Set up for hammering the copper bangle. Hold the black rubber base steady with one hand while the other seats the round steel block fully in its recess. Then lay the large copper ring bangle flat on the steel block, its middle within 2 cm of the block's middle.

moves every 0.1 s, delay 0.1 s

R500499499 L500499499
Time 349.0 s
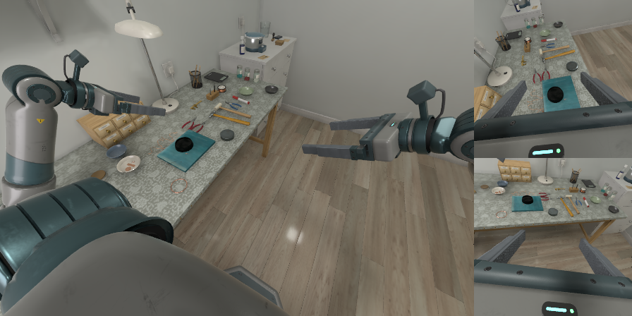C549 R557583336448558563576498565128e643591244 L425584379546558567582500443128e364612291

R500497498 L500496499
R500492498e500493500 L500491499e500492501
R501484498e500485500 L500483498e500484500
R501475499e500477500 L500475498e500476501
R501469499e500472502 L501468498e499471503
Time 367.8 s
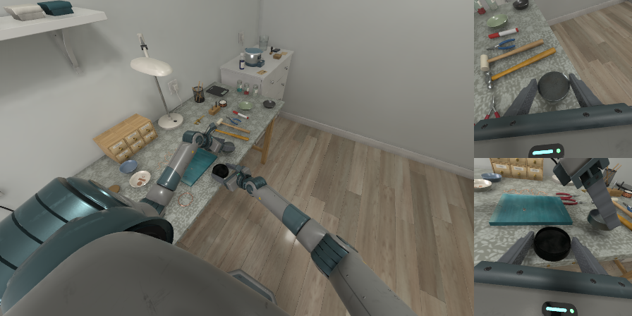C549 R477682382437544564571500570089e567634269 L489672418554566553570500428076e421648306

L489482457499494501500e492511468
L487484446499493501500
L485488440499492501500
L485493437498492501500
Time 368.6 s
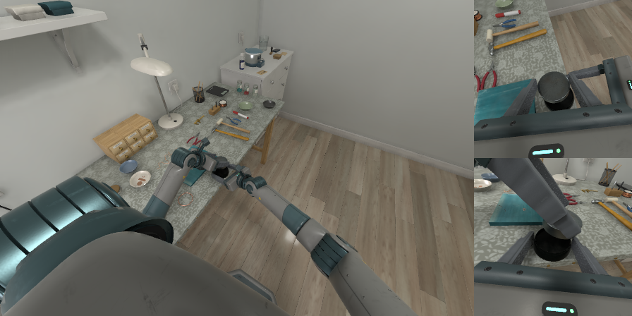C549 R477682382437543564571500570089e567634270 L480667385542571557581501441076e415654280

L499515494495499503500e507502502
L501512498
L501509498
L501506499
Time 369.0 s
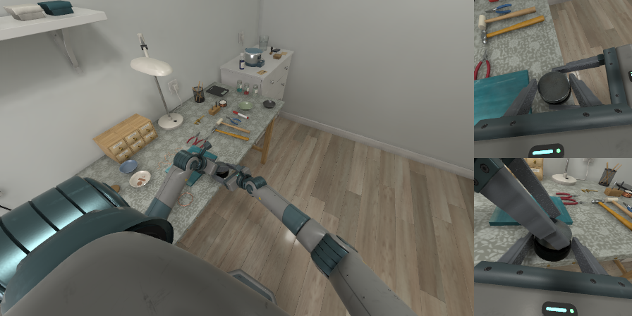C549 R477682382437544564571500570089e567634269 L480673382538575553581500442076e416655277

L502504501
L503501504
L503500503504500498500
L502500501507500496500
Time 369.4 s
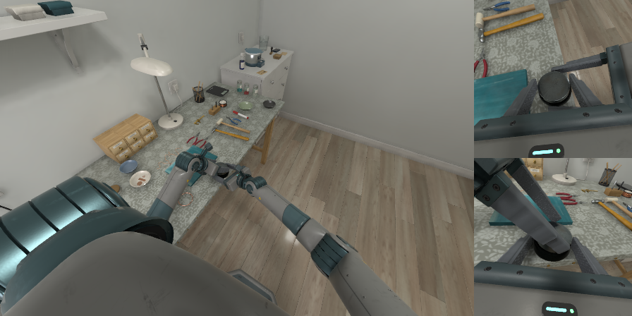C549 R478682382437544564572500570089e567634270 L480675383538575553581500442076e417655277

L500502499509500494500
L499503498509500494500
L499503497507500496500
R499498497 L498502496
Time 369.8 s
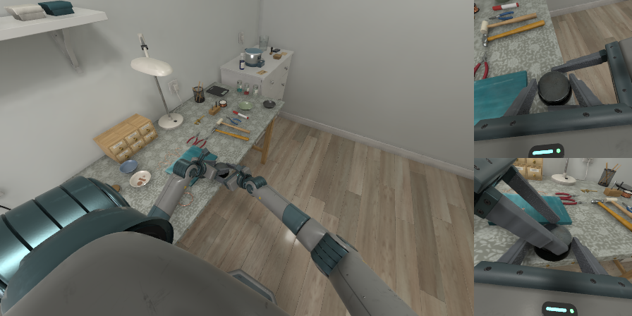C549 R478682382437544565572500570089e567634270 L480677383543567560581500441076e416656271

hold
L499500497
L499500497500500500500
hold
hold
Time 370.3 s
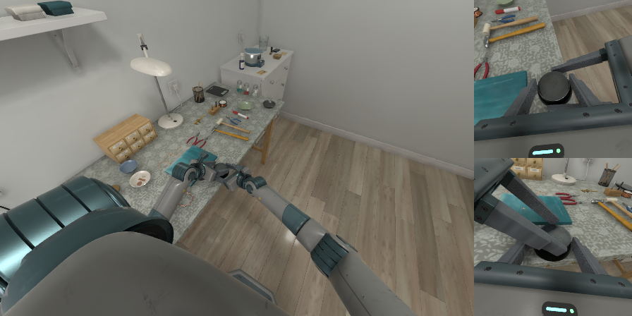C549 R477682382437544564571500570089e566634270 L480677383544565562581500442076e415656267

L500501498500500500513
hold
hold
hold
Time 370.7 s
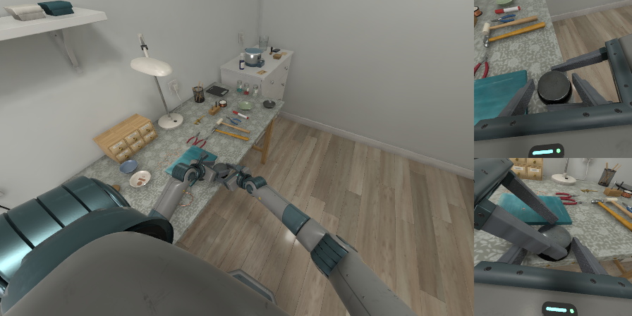C549 R478682382437544565572500570089e566634270 L480678383544565562581500442089e415656267

L500499499500500501521
L500495499
R499498498500500500519 L500491499
L500490498
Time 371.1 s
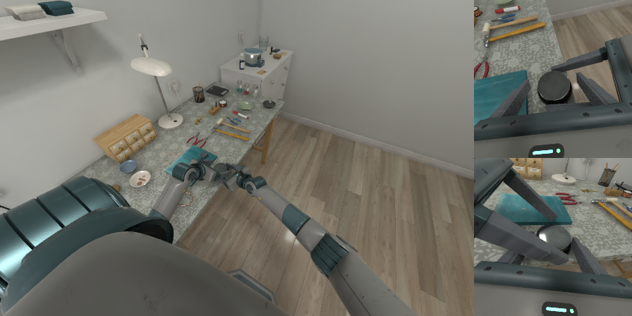C549 R478682382437544565572500570089e566634270 L480677383544566562581501442110e415656267

R501498496 L500493498
R513497486 L500495499
R526495473
R537492462499500500500 L501498499
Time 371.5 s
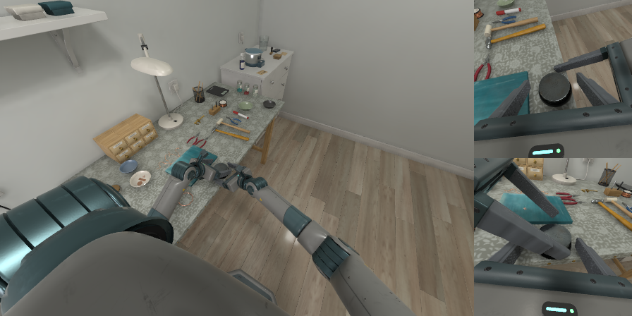C549 R480682380437544564572500570108e568635268 L480675383544566562581501442110e416656268

R542488457499500499509 L501500498
R542481457497500498500e545510464 L500507498
R540475458496500496507e544503470 L499514498
R537470461494500494500 L499517499
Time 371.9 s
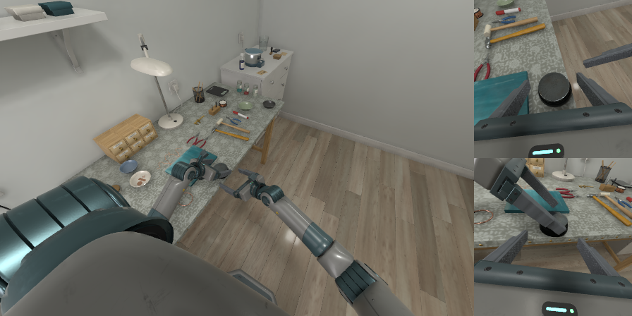C549 R493678366439547564572500569125e581642254 L480676383544566562581501442110e415656268

R535469464494499494504 L500515499
R530473470494499494500 L500510499
R523479476495499496500 L501506498
R513487485
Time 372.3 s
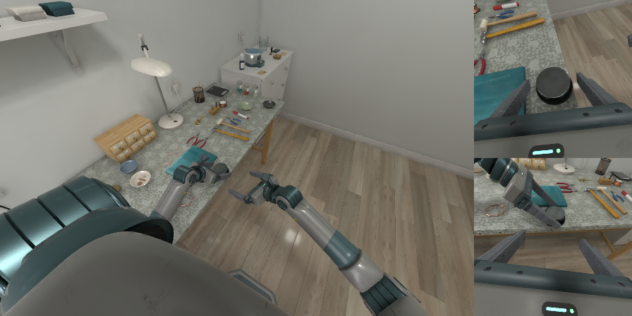C549 R505668354442555560572500570128e595641247 L479682383544566562581501442110e415656266

hold
L500499499
L500499499500500500471
hold
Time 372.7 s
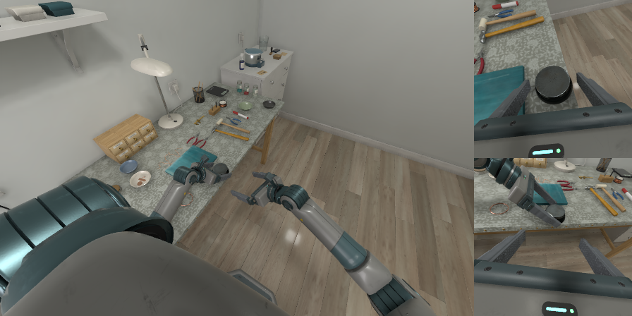C549 R507666351442557559572500570128e598640246 L479683383544566562581501442110e416656266

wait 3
L500498499500500500493
hold
hold
L500497499
L500489499
L500480499
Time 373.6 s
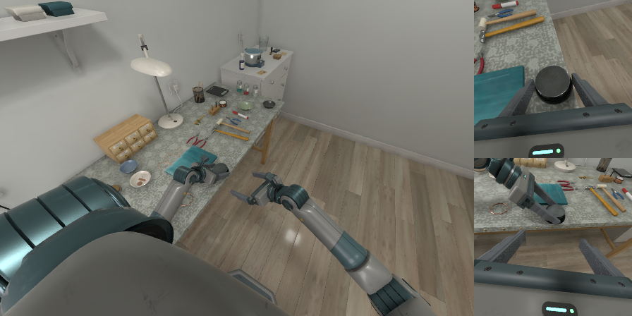C549 R507666351442557559571500570128e598640246 L479683383544566561581501442088e415656266

L500472500
R501498498 L501473499
L500479498
L500487498
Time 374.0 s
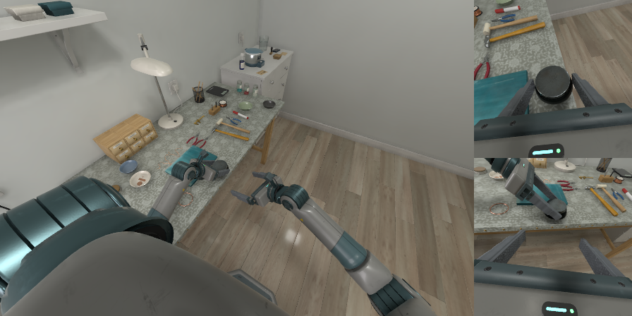C549 R507666351442557559571500570128e598640246 L479675383543566561581500442088e415656268

hold
hold
hold
L488495504501497499500
L475494509501494499500
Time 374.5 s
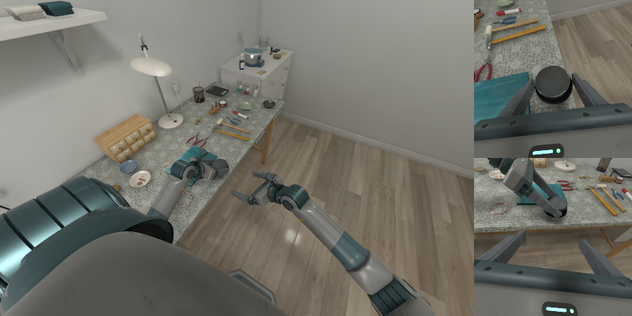C549 R507666351442557559571500570128e599640245 L479674383544566561581500442088e415655268

L458493515501490499500
L448494518501488500500
L441495520501487500500
L439496522501486500500
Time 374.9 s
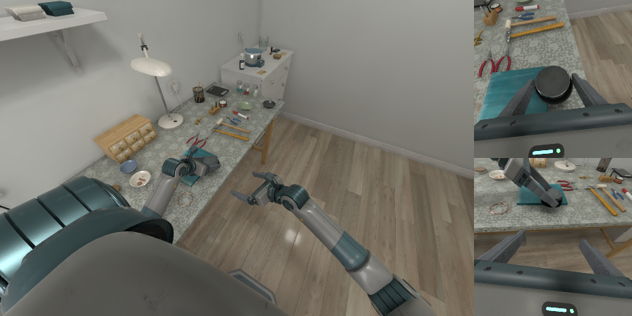C549 R507666351442557559571500570128e599640246 L465673389537566566587500451088e412654268

L439497522501485500500
L440499521500485500500
L448505517500488500500
L459510513501491500500
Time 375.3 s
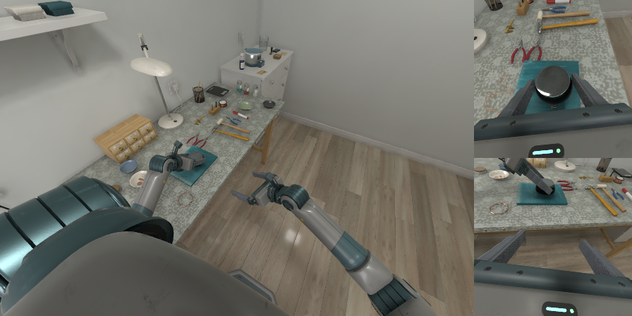C549 R508666351442557559571500570128e599640245 L444673397525566571594500467088e408653269

L475514507501495501500
L488514503
L497508499
hold
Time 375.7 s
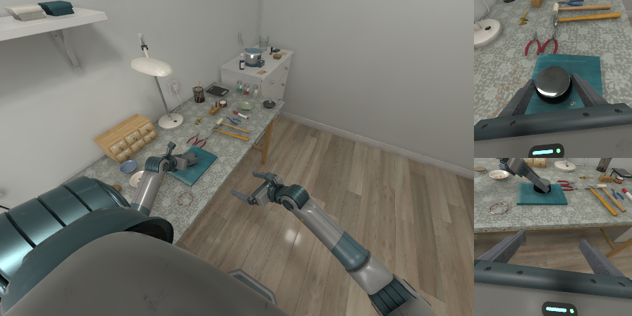C549 R508666351442557559571500570128e599640245 L435679400520566573596500473088e408653269

hold
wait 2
L501499499500500500522
hold
hold
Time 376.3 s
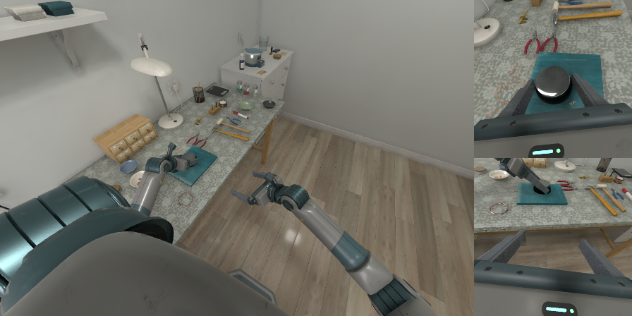C549 R508666351442557559571500570128e599640245 L435680400520566573596501473088e408653269

hold
L500494498
R500499499 L500481498
L499468493
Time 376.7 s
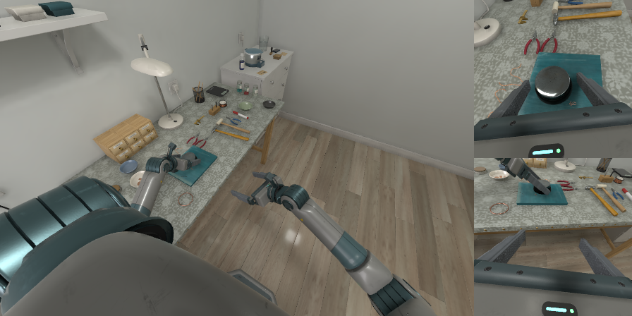C549 R507666351442557559571500570128e599640246 L435679400520566573596501473110e408653269

L500460486
L501465472501500500500
L502479457
L503494445501500499500
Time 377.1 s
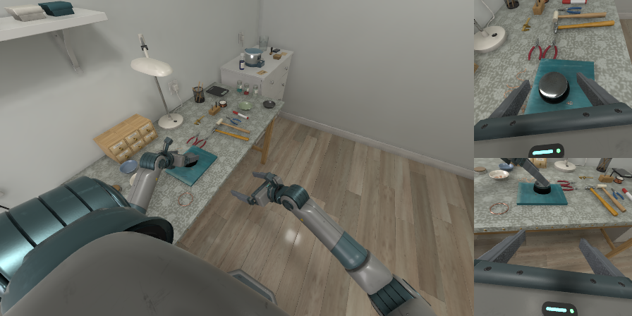C549 R507666351442557559571500570128e599640246 L435668396520565573596501473110e405651268

L503502439501500499500
L504504438502500499500
L504505438
L504505438502500500500
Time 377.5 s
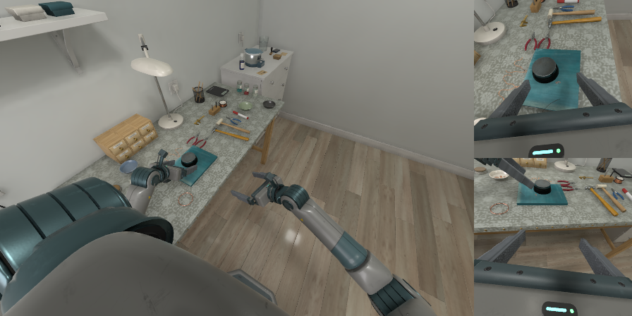C549 R507666351442557559571500570128e599640246 L436667377520564574596500473110e405651248

L504505438
L504506439502500499500
L503505441
L503505447
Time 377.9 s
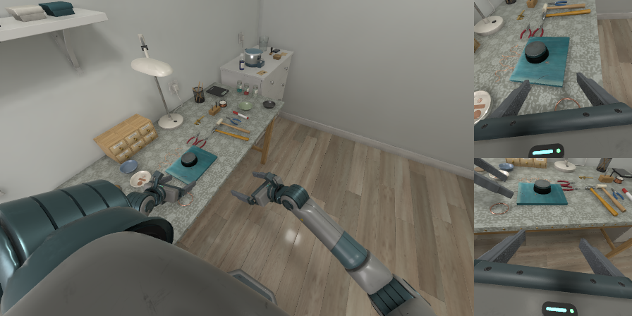C549 R507666352442557559571500570128e599640246 L437669355520563575596501473110e409645223

L503503457e520480452
L502502471501500500500e521488468
L501501485e515495483
Le505498494
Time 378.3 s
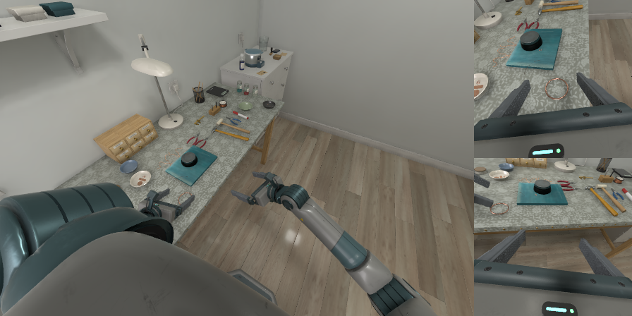C549 R507666352442557559571500570128e599640247 L438671340521562576596500473110e415638205

hold
hold
hold
L502511505500501500487
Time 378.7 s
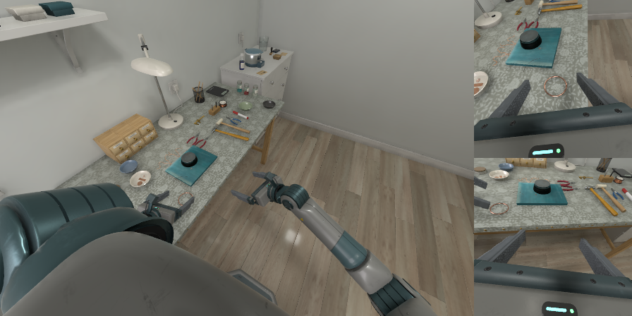C549 R507666352442557559571500570128e599639246 L438671338521562576596501473110e417637203

L504524510500501500478
L505531514
L505530513
L504521509
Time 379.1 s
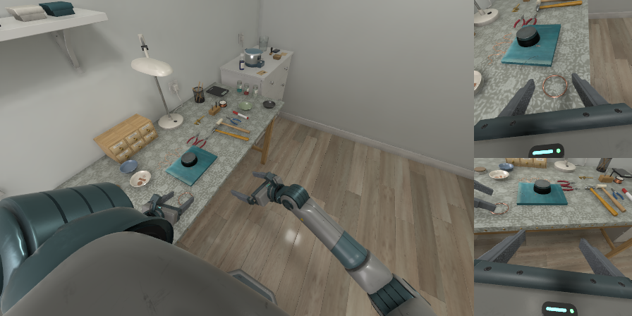C549 R507666352442557559571500570128e599640246 L439677341521562576596500473088e418639206

L502513505
hold
L501502500
hold
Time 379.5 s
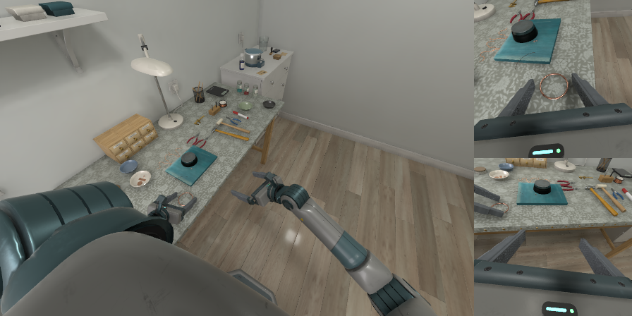C549 R507666352442557559571500570128e599640246 L440683344521562576596501473088e419642208

L500500499500500500460
L500500499500500500460
L500500499500500500460
L500500499500500500490
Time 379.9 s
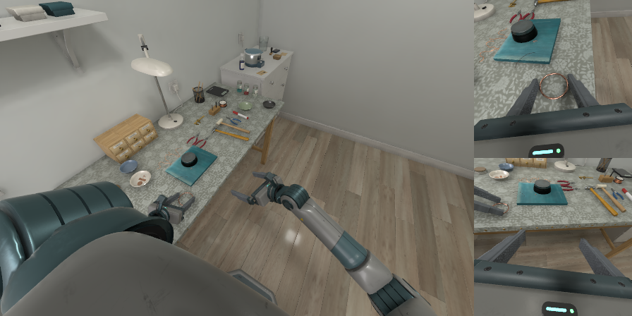C549 R507666352442557559571500570128e598640247 L440684344521562576596500473069e419642208

L500498500500500500490
L499490500500500500490
L499481501
L500476502
L500476502
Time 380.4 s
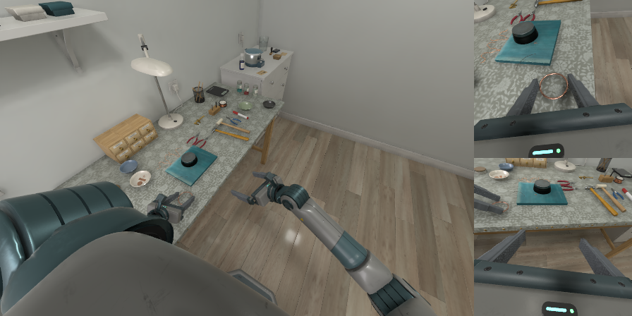C549 R507666352442557559571500570128e599639246 L440681344522562576596500473069e419642209

L500483501
L500491500
hold
hold
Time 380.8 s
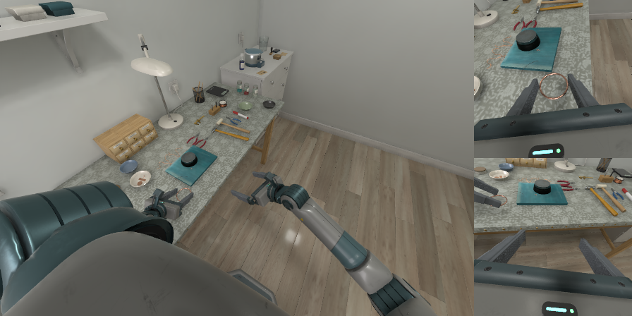C549 R507666352442557559571500570128e599640246 L440675345522562576596500473069e418642210

L499494511
L498488524
L496481540
L495478550
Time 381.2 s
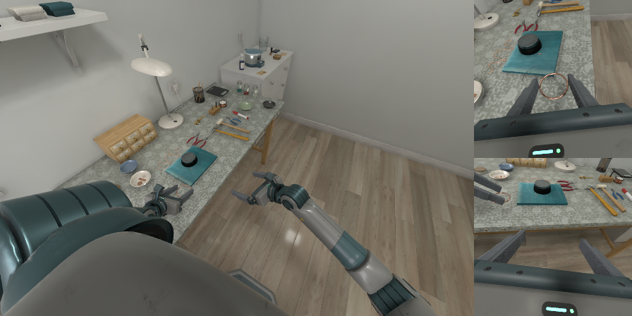C549 R507666352442557559571500570128e598640247 L439673350522561576596500472069e417644214

L494479557
L494482560
L493487562
L494492563e491509571
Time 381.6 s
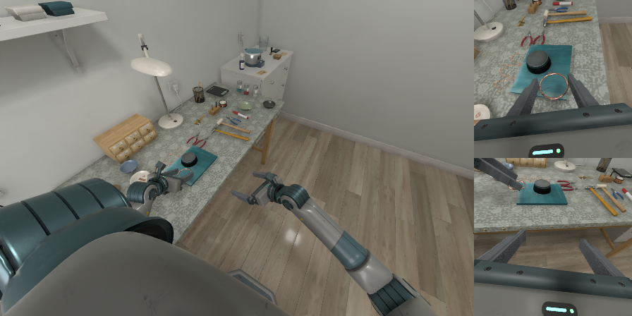C549 R507666352442557559571500570128e599640246 L438666370522562576596500472069e413652236

L494496563e493505568
L494499560e496502562
L495507550e500501548
L496515538e503501533
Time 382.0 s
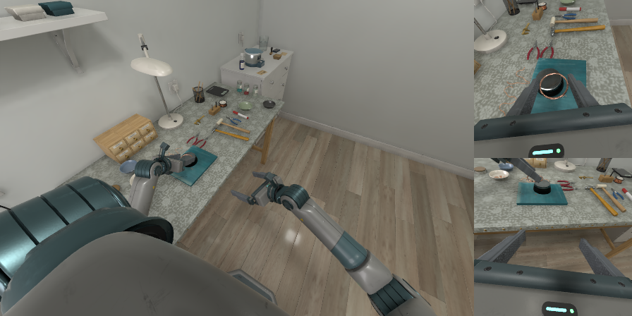C549 R507666351442557559571500570128e599640246 L436666392522562576596500472069e411654260

L498519522e505502516
L499517509e505502505
L500510501e504501500
L500504499500499500500e502501499
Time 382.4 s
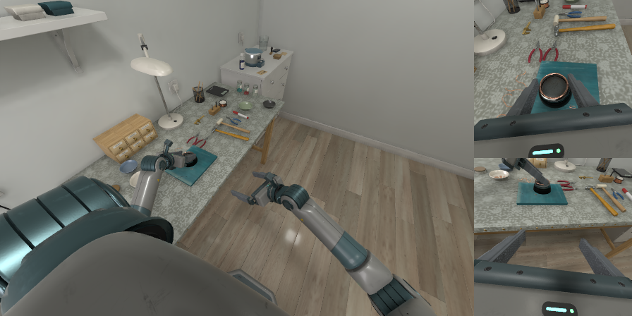C549 R507666351442557559571500570128e599640246 L435672400522562576596500472069e412654268

hold
hold
hold
L501499498500500500523
hold
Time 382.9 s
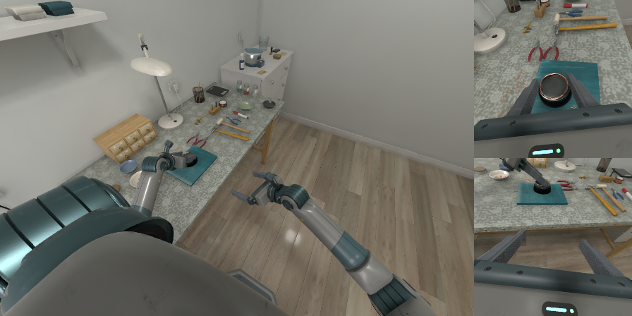C549 R507666351442557559571500570128e599640246 L435672401521562576596500473069e412655268

hold
L500499499
L500497498
L499486494
L497473486500500500513
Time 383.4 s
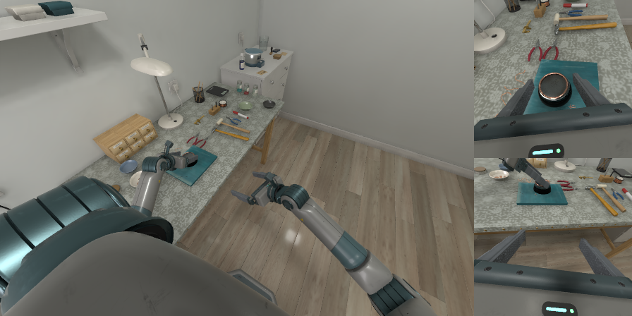C549 R507666351442557559571500570128e599640246 L435673400521562576596500473092e412655268

L493461474
L490457463500500500515
L488456455
L488459453500501500508
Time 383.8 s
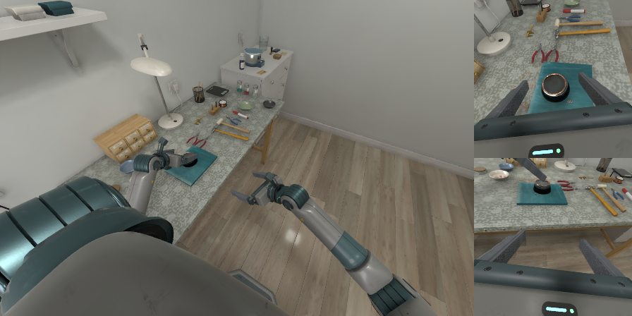C549 R507666351442557559571500570128e599639246 L433662393521562576596500474120e408653264

L490465458
L492474467
L496484480500500500500
hold
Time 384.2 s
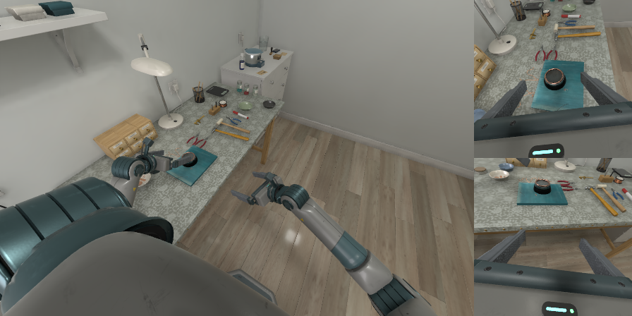C549 R508666351442557559571500570128e599640246 L429649379521562576596500473128e401649255

hold
hold
hold
hold
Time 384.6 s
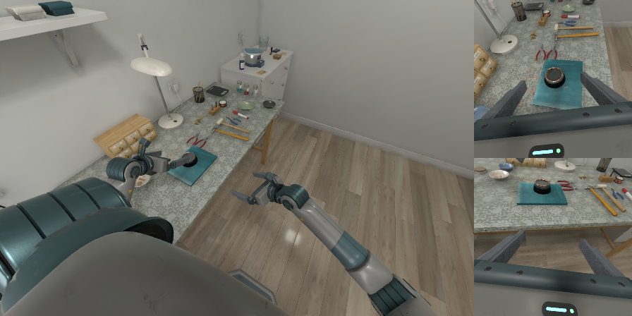C549 R507666351442557559571500570128e599639246 L428648377521562576596500473128e400649254

hold
hold
hold
hold
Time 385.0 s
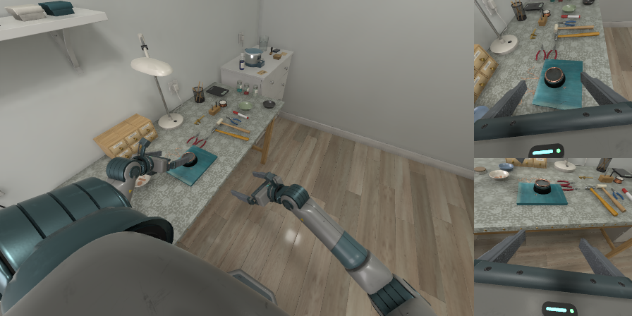C549 R507666351442557559571500570128e599639246 L428648377521562576596500473128e400649254

hold
hold
hold
hold
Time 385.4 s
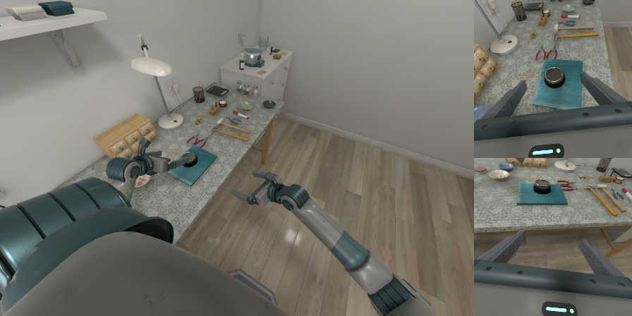C549 R507666351442557559571500570128e599640246 L428648377521562576596500473128e400649254

done
